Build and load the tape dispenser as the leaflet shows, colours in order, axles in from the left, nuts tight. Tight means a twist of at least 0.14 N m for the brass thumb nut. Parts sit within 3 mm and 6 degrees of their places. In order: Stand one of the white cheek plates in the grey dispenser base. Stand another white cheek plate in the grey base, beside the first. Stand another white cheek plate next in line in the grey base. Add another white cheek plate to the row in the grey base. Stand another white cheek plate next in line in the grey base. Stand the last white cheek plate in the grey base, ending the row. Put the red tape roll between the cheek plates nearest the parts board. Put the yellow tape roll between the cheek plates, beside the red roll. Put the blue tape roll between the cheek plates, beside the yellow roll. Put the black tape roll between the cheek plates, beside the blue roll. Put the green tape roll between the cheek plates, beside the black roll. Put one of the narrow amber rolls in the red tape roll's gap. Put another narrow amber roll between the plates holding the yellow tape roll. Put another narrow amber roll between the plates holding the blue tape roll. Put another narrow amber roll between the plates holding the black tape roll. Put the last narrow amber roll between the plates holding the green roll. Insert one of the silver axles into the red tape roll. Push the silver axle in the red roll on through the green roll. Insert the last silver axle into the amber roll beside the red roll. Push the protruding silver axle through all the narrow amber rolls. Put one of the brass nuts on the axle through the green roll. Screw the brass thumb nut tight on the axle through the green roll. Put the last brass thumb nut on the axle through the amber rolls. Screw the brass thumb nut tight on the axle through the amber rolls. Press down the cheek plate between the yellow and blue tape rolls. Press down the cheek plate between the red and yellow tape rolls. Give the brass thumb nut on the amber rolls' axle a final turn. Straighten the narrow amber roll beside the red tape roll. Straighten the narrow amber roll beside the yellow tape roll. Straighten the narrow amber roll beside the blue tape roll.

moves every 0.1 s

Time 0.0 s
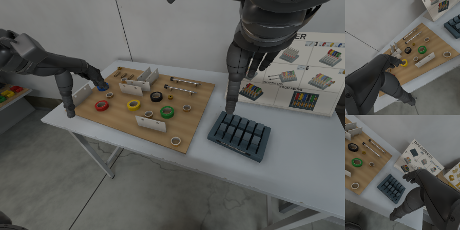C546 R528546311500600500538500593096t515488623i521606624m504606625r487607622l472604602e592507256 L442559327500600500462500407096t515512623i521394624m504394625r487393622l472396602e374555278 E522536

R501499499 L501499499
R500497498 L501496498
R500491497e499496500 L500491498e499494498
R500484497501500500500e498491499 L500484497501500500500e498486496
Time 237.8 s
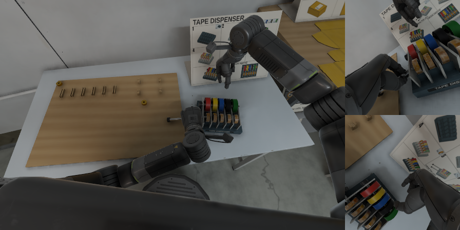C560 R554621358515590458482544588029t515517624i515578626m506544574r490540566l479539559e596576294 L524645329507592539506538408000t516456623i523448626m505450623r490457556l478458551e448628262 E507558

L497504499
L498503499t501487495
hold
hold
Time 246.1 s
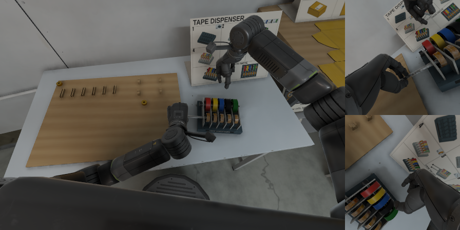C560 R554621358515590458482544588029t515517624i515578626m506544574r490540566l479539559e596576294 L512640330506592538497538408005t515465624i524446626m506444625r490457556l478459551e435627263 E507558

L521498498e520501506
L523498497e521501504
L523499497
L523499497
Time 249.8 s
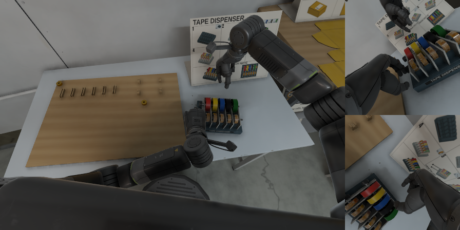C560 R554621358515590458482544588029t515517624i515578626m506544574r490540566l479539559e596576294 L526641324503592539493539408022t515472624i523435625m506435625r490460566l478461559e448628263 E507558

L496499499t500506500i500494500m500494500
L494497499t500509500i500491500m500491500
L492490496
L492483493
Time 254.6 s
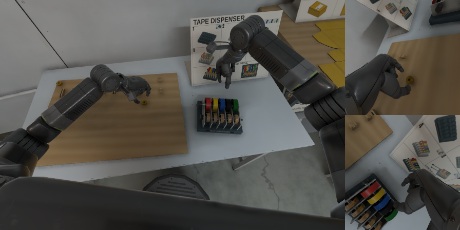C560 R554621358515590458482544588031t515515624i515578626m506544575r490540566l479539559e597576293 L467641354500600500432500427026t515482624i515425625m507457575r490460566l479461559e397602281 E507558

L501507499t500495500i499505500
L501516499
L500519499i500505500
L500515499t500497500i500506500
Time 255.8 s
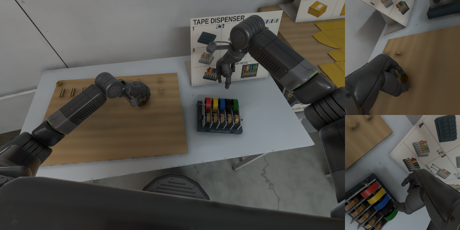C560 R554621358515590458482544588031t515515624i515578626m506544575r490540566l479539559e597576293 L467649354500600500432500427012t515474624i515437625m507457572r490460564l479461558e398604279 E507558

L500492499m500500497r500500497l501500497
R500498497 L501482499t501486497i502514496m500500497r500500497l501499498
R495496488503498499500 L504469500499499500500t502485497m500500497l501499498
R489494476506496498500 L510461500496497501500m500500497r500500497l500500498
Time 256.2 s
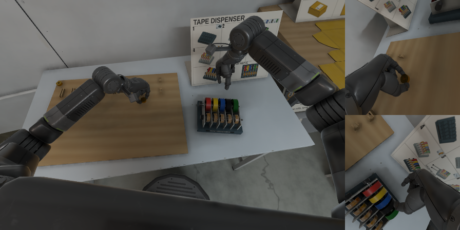C560 R553620355517591461481542589031t515515624i515578626m506544575r490540566l479539559e598576292 L468641354500600499433499426011t514473624i515438625m507456569r490460561l479460555e398602280 E507558

R480491458510493496500 L528462500489492502500
R473489444513490494500 L547468500481487504500m500500497r500499497l500500498
R470488438515488494500 L562474501475483505500
R469488440515487493500 L569477501472481506500t503486496m500500497l500499498
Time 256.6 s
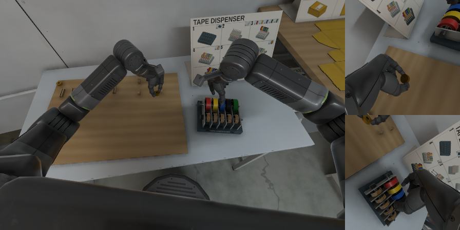C560 R542616334528594483471525592031t515515624i515579626m506544575r490540566l479539559e605580286 L488629353498595470449473418011t514473624i515438625m507456566r490459558l479460553e415601297 E507558

R467490455513485490500 L571479500471481506500m500500497r499499498
R464493474511482485500 L567480499472482506500e573467539
R462497495508478480500e461489530 L550484499478485505500m499499498r500499499l500499499e550464528
R460499507507476477500e456484532 L532489500486489503500e531471517
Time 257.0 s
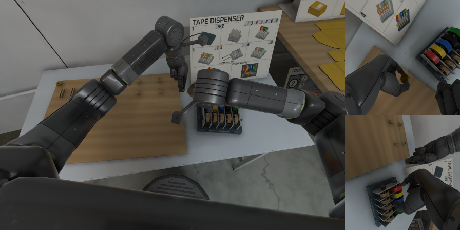C560 R528614327551586508451521584031t515515624i516578626m506544575r490540566l479539559e594579293 L512621352502578438472440425011t515473624i515438626m506456563r490458556l478459551e444589313 E507558

R460499513507475476500 L515494500493494501500r500498499
R461500514508475476500 L505497499
R463500514508475477500
R464500513507475478500
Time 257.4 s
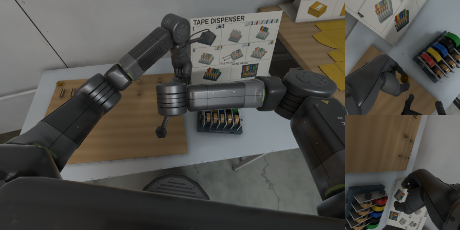C560 R513614334568562538433534566031t515515624i516578626m506544575r490540566l479539559e576572303 L515620352503576435475437426011t515473624i515438626m506455562r490457556l478458551e449586315 E507558

R469501514507477479500
R476503515506480481500
R492507516504486487500
R506509516502493494500
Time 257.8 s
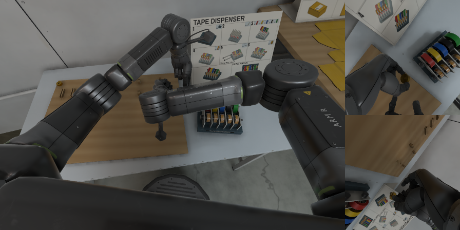C560 R506615342569542559428547551031t515515624i516579626m506544575r490540566l479539559e565567307 L515620352504576435475438426011t515473624i515438626m506455562r490457556l478458551e449586315 E507558

R513508513501497499500e512498499
R512505509e511497499
R507502504
R502500500500500500500
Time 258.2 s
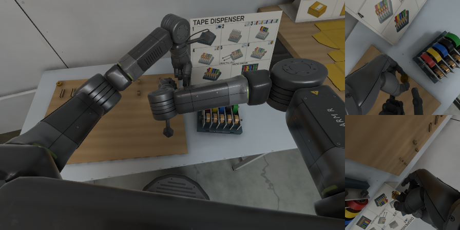C560 R509618345568542560427546550031t515515624i516579626m506544575r490540566l479539559e569567306 L515620352504576435475438426011t515473624i515438626m506455562r490457556l478458551e448586315 E507558

hold
R500499499
R501500500t500503500i500497500
R506502505498501501500t500505500i500495500
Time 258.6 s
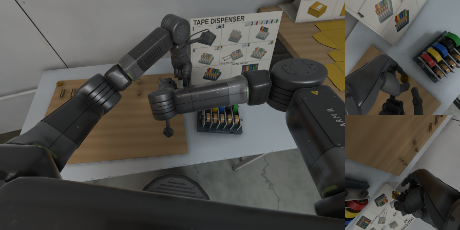C560 R509618346568542560427547550029t515517624i516577626m506544575r490540566l479539559e569567306 L515620352504576435475438426011t515473624i515438626m506455562r490457556l478458551e449586315 E507558

R511504509497501501500
R513505509498501501500t500504500i500495500
R510505506t500504500i500495500
R506503503i500495500
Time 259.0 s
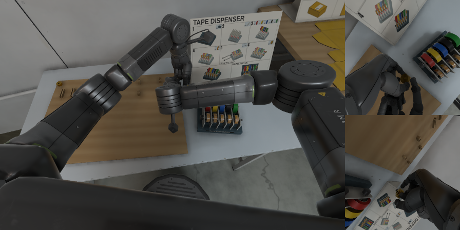C560 R514620349569544558427547550020t515522624i516571626m506544575r490540566l479539559e573567306 L515620352504576435475438426011t515473624i515438626m506455562r490457556l478458551e448586315 E507558

R503501501t500504500i500495500
Rt500504500i500495500
R500499500t500504500i500495500
Rt500504500i500495500
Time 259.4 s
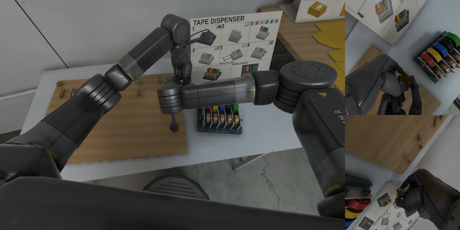C560 R514621350569544558427547550013t515526624i516565626m506544575r490540566l479539559e573567305 L515620352504576435475438426011t515473624i515438626m506455562r490457556l478458551e449586315 E507558

Rt500504500i500494500
Rt499500500i499498499
Rt500505499i500493498m500500499r500500499
Rt501511497i502489496m500500497r500500497l500500497
Rt501515496i502485495l501500497
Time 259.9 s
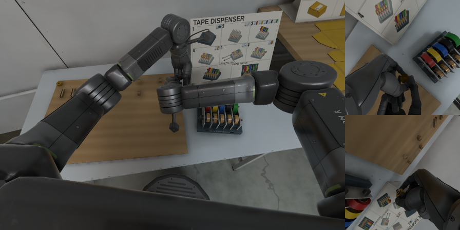C560 R514621350569544558427547550011t515527624i515563625m506544573r490540565l479539559e573567305 L515620352504576435475438426012t516473624i515438626m506455562r490457556l478458551e449586315 E507558

Rm500500497r500500497
Rm500500497r500500497l501501498
Rm500500497l501500498
Rt501514496m500500497r500500497l500500498
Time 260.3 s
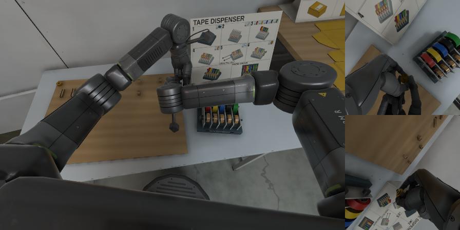C560 R514621350569544558427547550010t515528624i515563625m506544569r491540561l479540555e573567305 L515620352504576435475438426012t516473624i515438625m506455562r490457556l478458551e449586315 E507558

Rm500500497r500500497l500500498 Lt501489498i502511497
L500499500t500496499i500504499
Rm500500497r499501498l500501498 L500498500t500501500i500499500e497496503
Lt500501500e497495503
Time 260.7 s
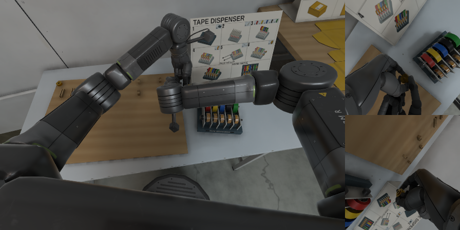C560 R514620350569544558427547550010t515528624i515563625m506544566r490540558l479540553e573567305 L515620352504576435475438426014t515475624i515436626m506455562r490457556l478458551e448585315 E507558

Rm500500497r500501498l500501498 Lt501501500i500498500
Lt501502500i500498500
L500498500t500505500i499493500m500500502r500501501l500501501
Rm500501499r499502499l500501499 L499493505t500506500i500492500r500501502e500491505
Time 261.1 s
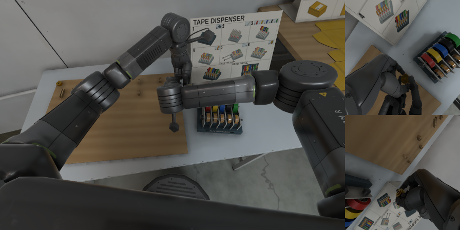C560 R514620350569544558427547550010t515528624i515563625m506544564r491541556l478541551e573567305 L515620352504576435475438426020t516478624i515432626m506455563r490457556l478459551e448584316 E507558

R499498498 L499486510t499504500i500494500m500500505r500502506l501502505e500481508
R493494493 L499482516500496497500m500500506r500501504l501501504e499478510
R485488486 L501485517499491494500t500498500m500500506r500501507
R480483477500502503500 L503504507497483489500m500500506r500501505l500500502
